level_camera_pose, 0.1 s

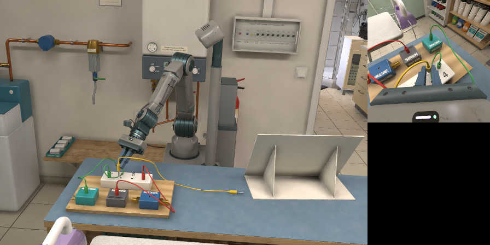R -226 734 1399, -43 65 -63, -83 0 56, 12. Base. Camera 1705, 1 36 93, 100 -4 0
R443683600457565437417500556012 B500500500

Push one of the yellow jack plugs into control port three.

R445683599457565437417500556000
